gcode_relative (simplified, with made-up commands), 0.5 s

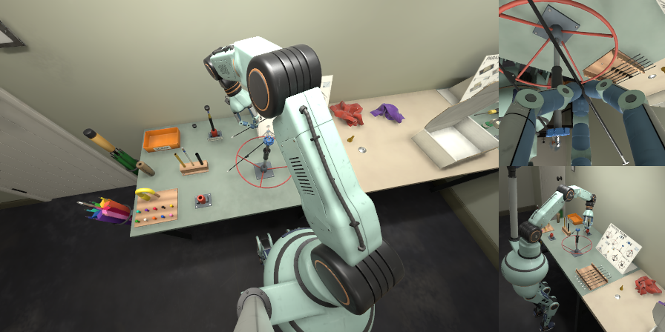R 499 93 235, -37 -42 -83, 22 -91 36, 2, tips 0 -9 146, 10 5 147, -7 2 146. Base. Camera 35 199 774, 45 -8 -89, -18 -98 0

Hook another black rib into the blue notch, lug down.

G91 G1 X-42.2 Y35.2 Z-36.0 A-11.5 B-8.4 C-11.9 S0.0
